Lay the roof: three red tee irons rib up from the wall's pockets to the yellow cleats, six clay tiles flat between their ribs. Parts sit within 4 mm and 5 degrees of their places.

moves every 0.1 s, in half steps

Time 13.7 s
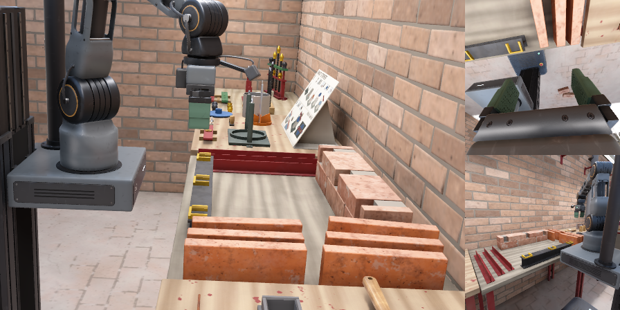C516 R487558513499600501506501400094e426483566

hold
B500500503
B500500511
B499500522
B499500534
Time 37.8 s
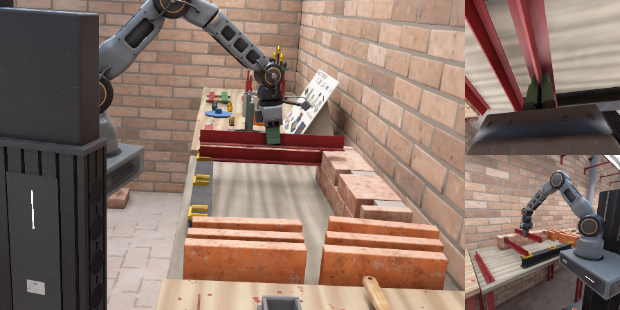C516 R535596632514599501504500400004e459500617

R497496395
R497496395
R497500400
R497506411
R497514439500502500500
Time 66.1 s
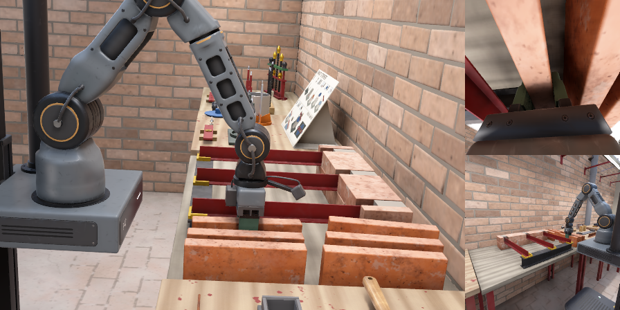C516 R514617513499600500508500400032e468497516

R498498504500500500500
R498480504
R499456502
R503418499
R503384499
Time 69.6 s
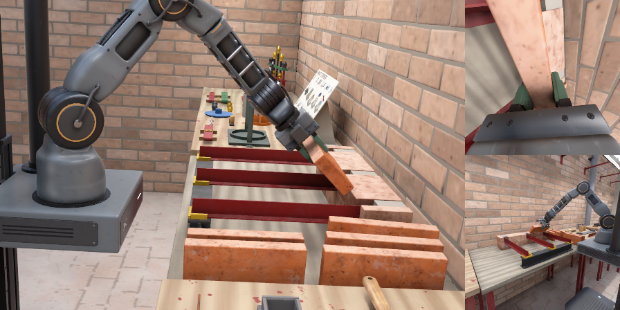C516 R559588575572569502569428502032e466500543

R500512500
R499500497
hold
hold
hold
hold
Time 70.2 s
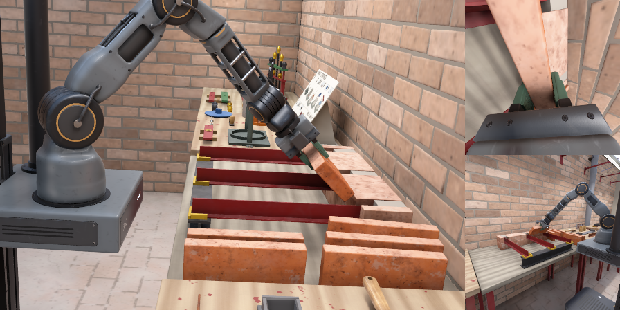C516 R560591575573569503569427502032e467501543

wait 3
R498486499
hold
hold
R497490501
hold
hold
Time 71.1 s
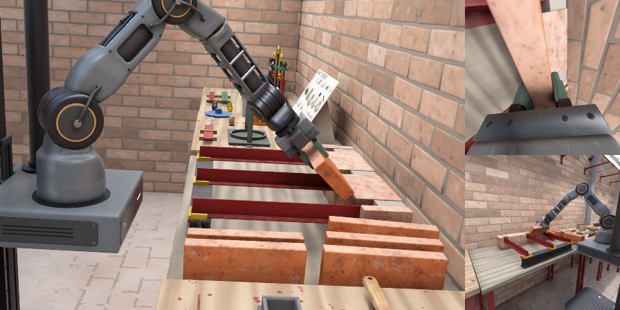C516 R560591575573569503569427502032e467501543

R500494496499500493500
R501500494498502490500
R498508495497502492500
R498516499
R497526501
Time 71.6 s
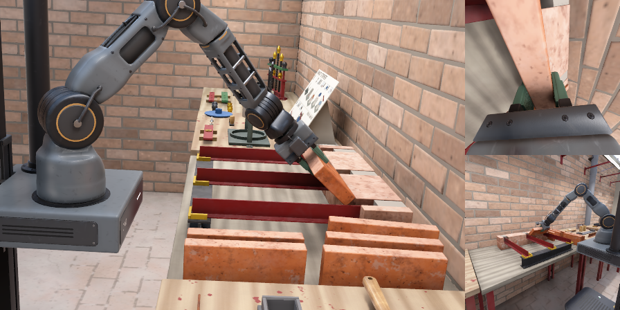C516 R560595574575566501566425503032e469503544

R497534501
R496526498
R496512498
R496498498
hold
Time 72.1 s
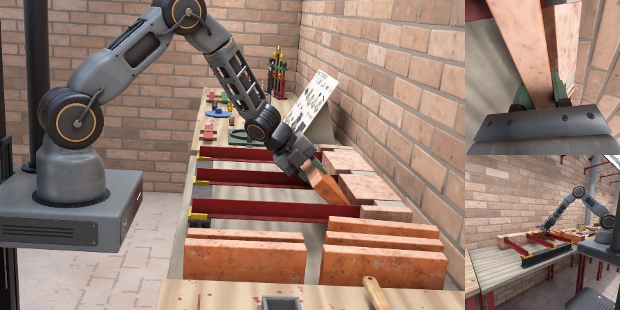C516 R560602574575566502566425502032e472506546

hold
R498494499
hold
R500498500499500497540
R500498500499500497540
R500498500498500499540
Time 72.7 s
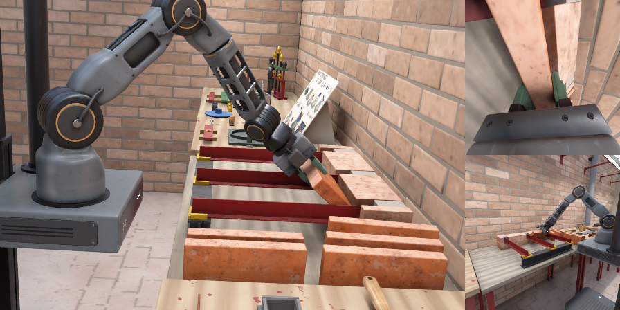C516 R560602574576565502565424502032e472506546

R500498500498500499540
R500498500498500499540
R498502499500500500540
R498500499500500500538
hold
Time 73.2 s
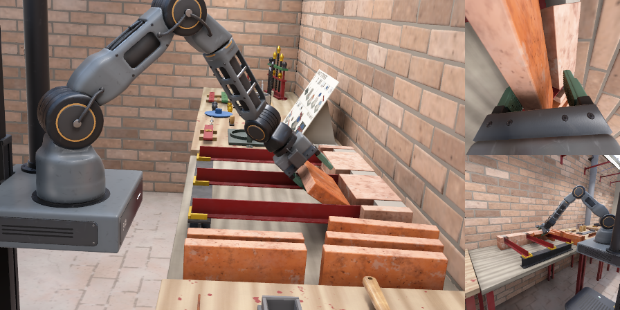C516 R560602574576565502565424502073e472507546

hold
hold
hold
hold
R500502500
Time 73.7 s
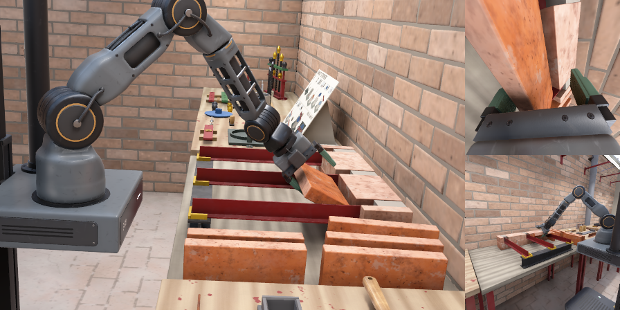C516 R560602574576565502565424502091e472507546

R501512498
R504522500
R507532499
R509534500
R510534498
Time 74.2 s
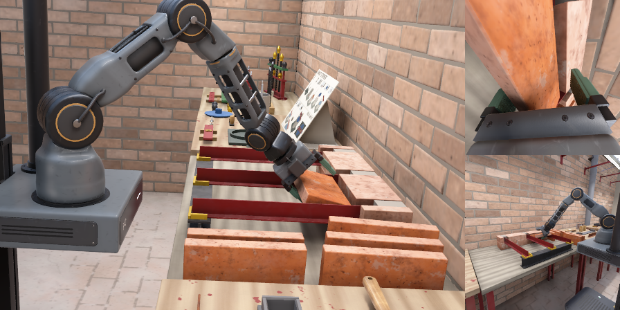C516 R561608574576565502565424503091e475511548

R510530498
R509526500
R505518498
R501506498
R492496499
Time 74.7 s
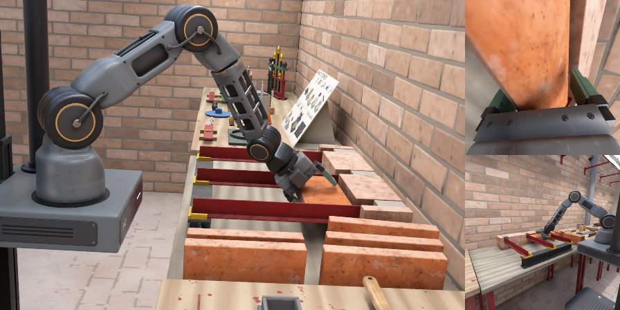C516 R562614574576565502565424503090e478515549

R478484499
R468474498
R466470498
R472478498
R487488500
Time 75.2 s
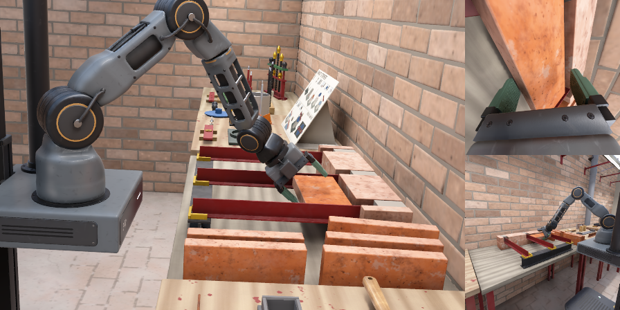C516 R555608574576565502565424503090e473508548

hold
R500500500
hold
R500492500500502500460
R500474500501504503460
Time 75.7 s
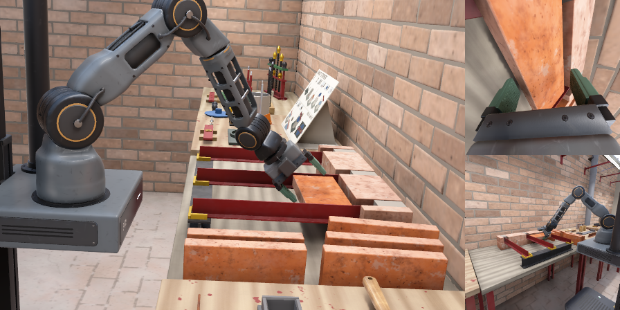C516 R555606574576565501565424502090e472507548

R500454500505508504460
R499440497506512505500
R500438496506514505460
R497440492506514507461
R490450482507518508500
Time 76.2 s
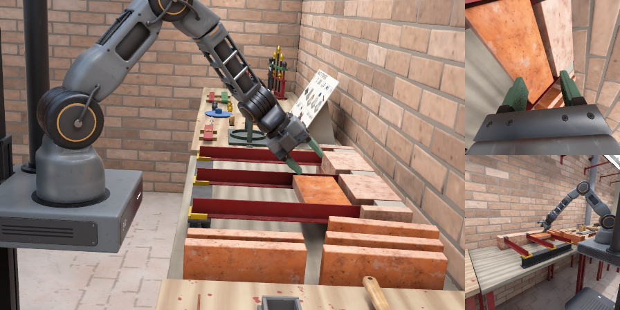C516 R554591572572570496569428490053e465500544

R483460466511522509500
R477476450512526512500
R469492438513530515500
R465504431513532515500
R464506429513532515500
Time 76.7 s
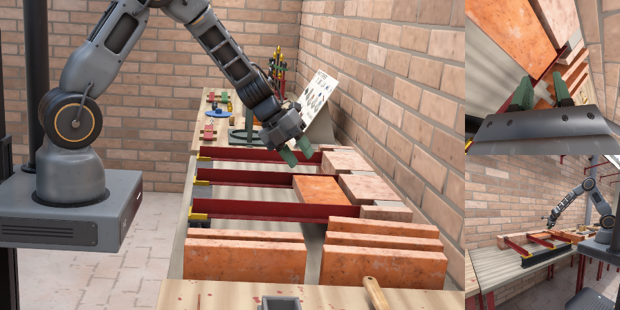C516 R546587557560579487571440463037e458493537

R464506429513530515500
R463506431515530516500
R463508431515532516500
R465508431512532517500
R465506431512530517500
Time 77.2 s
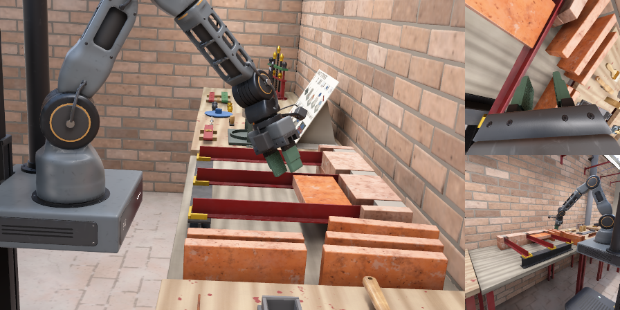C516 R536589538544588483563457436037e454489529

R463506431513530515500
R463506431513532515500
R463506431513532515500
R465504431513530515500
R463506431513530515500
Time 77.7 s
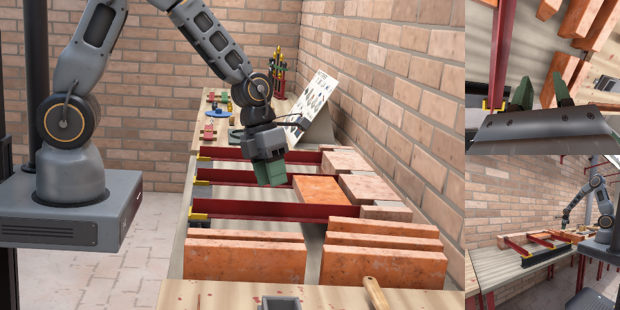C516 R526591519526595485546474415037e450487522

R463506431513532515500
R463506432513532515500
R464508435512530517500
R466512439512530517500
R472524446513530515500
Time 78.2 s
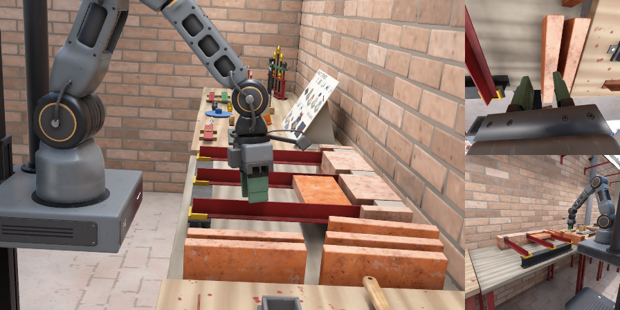C516 R516593502509599493522491403037e449487516

R477540459513530515500
R485548475509526513500
R492542490507518508500
R497530497505510504500
R499514497501506503500
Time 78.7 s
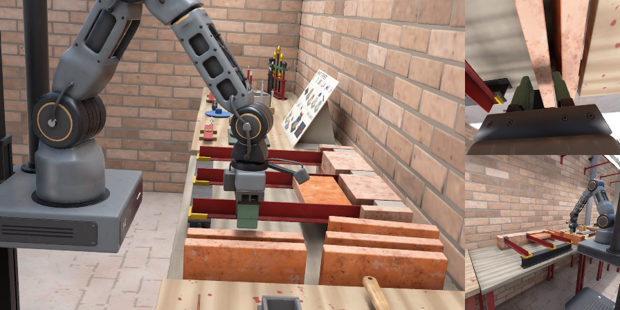C516 R513604497499600500504500400037e457491511

R500506500
hold
hold
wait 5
R500502500
hold
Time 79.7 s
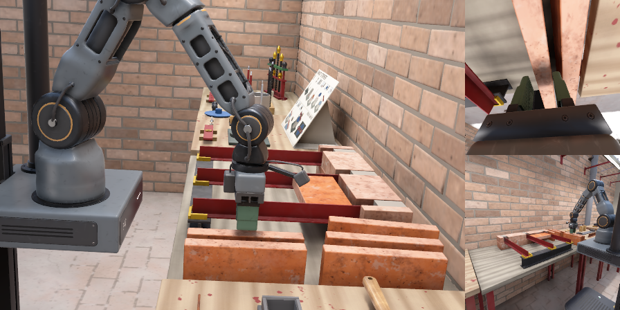C516 R513604497499600500504500400037e458491510

R500502500
hold
hold
R501514498
R502530496
R502544496
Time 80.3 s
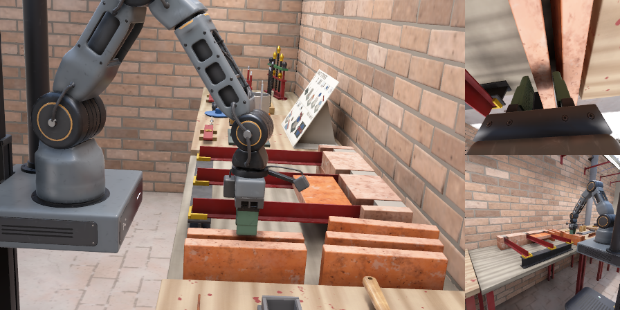C516 R513608497499600500504500400037e461493510

R501548498
R500544500
R500532500
R500516500
hold
